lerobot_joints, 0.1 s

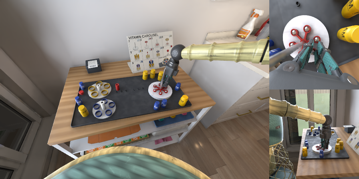R joints 113 28 61 98 118 66 -9, 736 -20 857, -11 14 -98, 92 -37 -15, 14. Torso joints 522. Camera 128 23 1372, 67 20 -71, 29 -96 0
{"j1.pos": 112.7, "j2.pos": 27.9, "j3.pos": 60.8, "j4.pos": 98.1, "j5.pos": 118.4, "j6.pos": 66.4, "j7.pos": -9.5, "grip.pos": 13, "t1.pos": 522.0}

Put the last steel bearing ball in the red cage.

{"j1.pos": 112.7, "j2.pos": 28.0, "j3.pos": 60.8, "j4.pos": 98.1, "j5.pos": 118.4, "j6.pos": 66.4, "j7.pos": -9.4, "grip.pos": 0, "t1.pos": 522.1}
